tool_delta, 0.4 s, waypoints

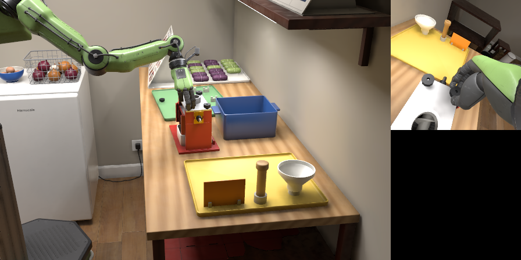R -24 569 1519, 14 98 11, 14 9 -99, 17, tips 9 31 123, 25 60 125, 6 67 125, -10 43 56. Base. Camera 763, 0 40 91, 100 1 0

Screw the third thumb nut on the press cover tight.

R498500500500500501513t502492501i500510500m500507501r500499502
